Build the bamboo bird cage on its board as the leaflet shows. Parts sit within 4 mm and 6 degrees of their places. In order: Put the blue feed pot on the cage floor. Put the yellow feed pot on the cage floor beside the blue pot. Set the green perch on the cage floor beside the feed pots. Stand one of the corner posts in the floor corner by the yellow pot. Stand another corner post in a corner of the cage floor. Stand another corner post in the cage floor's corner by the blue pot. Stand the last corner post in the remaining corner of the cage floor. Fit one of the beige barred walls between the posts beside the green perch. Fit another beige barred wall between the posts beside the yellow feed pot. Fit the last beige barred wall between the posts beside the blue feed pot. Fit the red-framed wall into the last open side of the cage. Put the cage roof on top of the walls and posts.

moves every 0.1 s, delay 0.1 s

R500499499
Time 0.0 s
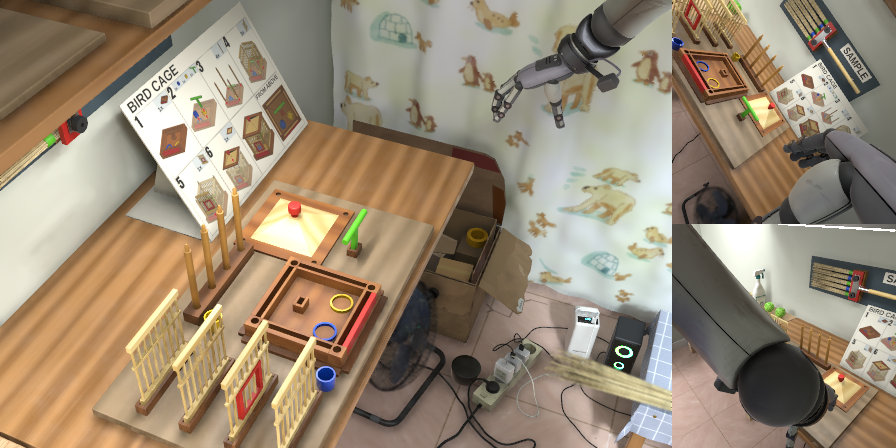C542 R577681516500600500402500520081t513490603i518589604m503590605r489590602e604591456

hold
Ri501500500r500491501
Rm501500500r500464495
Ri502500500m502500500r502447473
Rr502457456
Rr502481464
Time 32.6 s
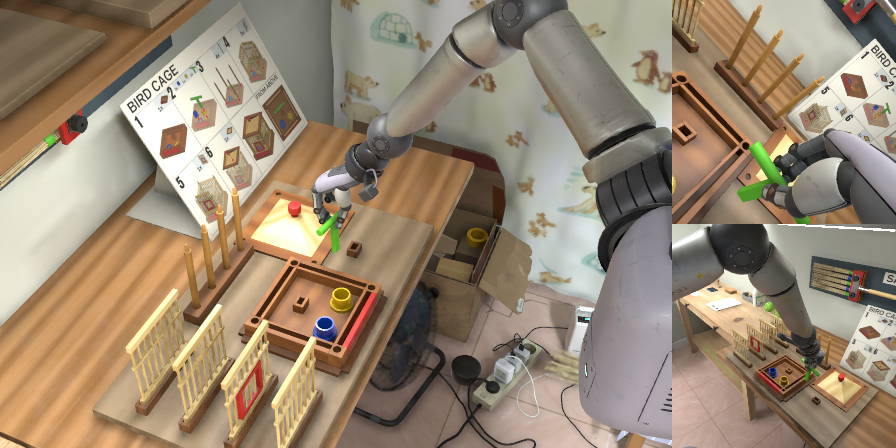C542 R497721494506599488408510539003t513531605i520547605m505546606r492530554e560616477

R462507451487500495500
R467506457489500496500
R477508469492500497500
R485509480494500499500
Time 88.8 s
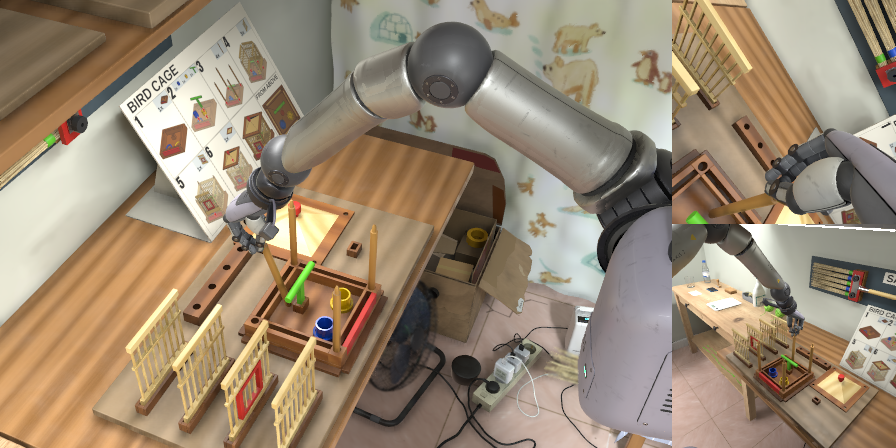C542 R469708469521598505410517539000t513536604i519543604m505544604r492528556e531610435

hold
hold
hold
Rt499495501
Rt500494500
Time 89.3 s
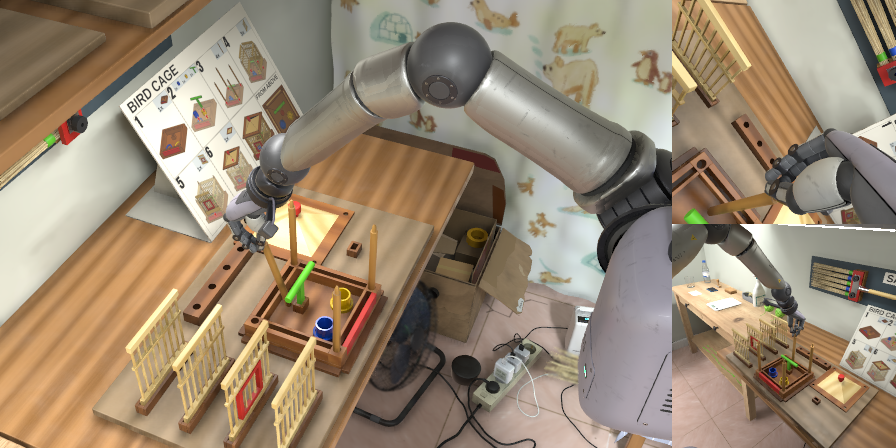C542 R469708469522597505410518539000t513536604i519543604m505544604r492528556e531610436

Rt500494500
Rt499494500
Rt499493501
hold
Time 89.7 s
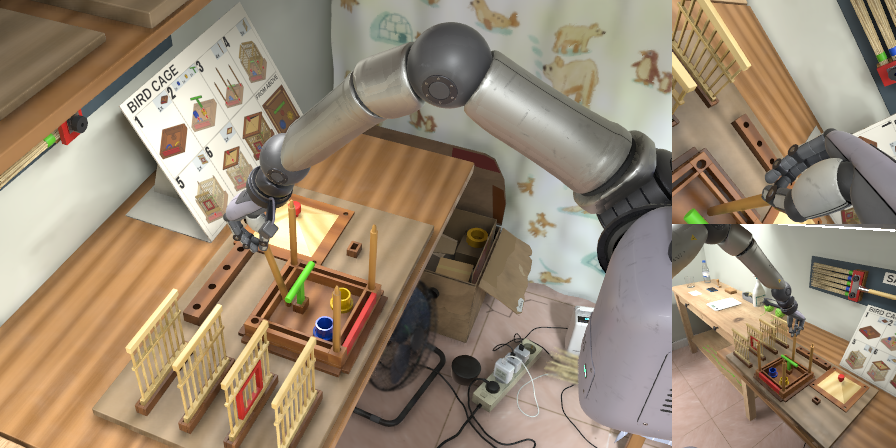C542 R469708469522597505410518539001t512529604i519542604m505543604r492528556e531610436

hold
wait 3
R501498498
R502499497502500500500
R502499496503500500500
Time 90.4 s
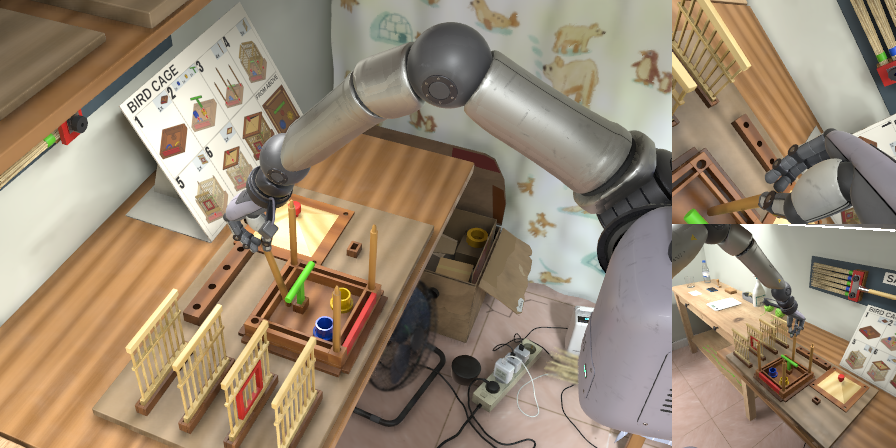C542 R469708469522597505410518539006t511524605i519542604m505543604r492528556e531610436

R502499495504500500500
R502499494504500500500
R503499493504500501500
R503499493505500501500
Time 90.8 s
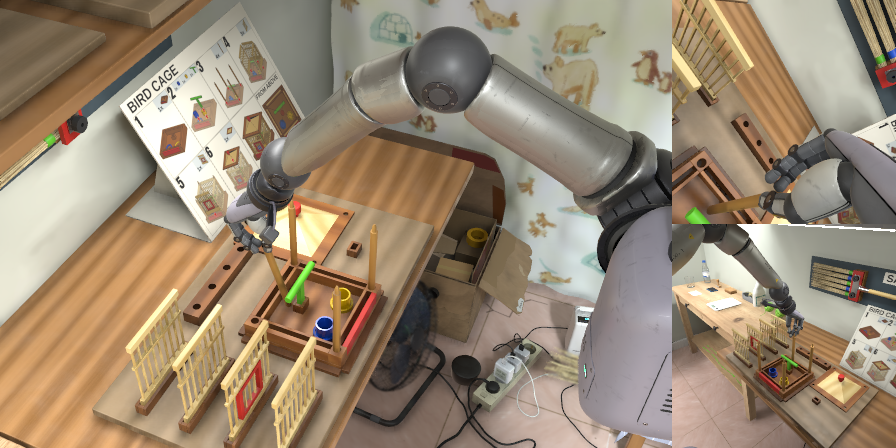C542 R470708468522597508410517540006t511524605i519542604m505543604r492528556e530610432

R503499493505500501500
R503500493505499500500
R503500494504499500500
R503500495504499500500
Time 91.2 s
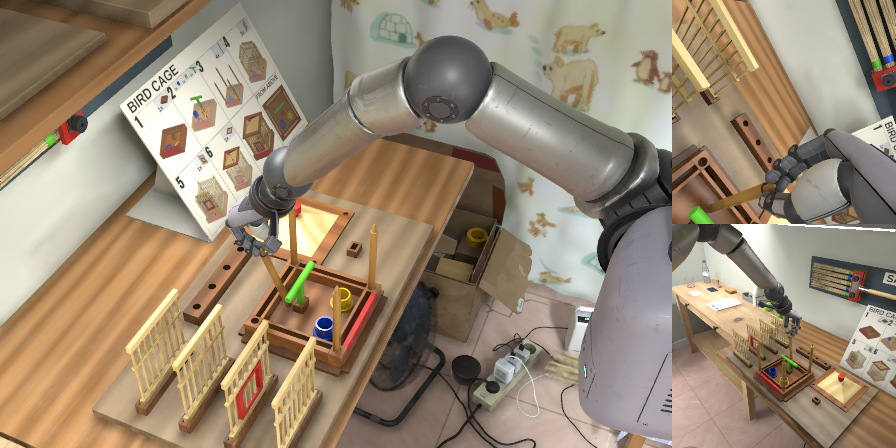C542 R471708466521597513410514540006t511524605i519542604m505543604r492528556e529609427

R502500496
R501500497503500501500
hold
R501499498
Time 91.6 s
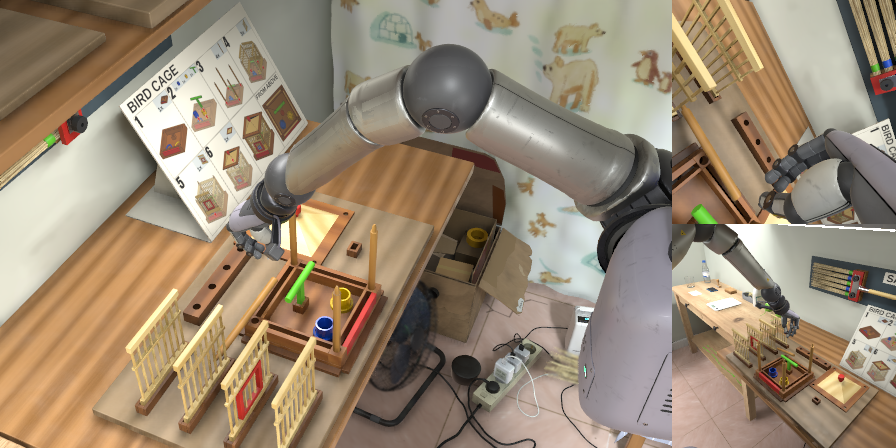C542 R471708466520596517409512540006t511524605i519542604m505543604r492528556e529610423

R501499499500500500500
hold
R501499499
hold
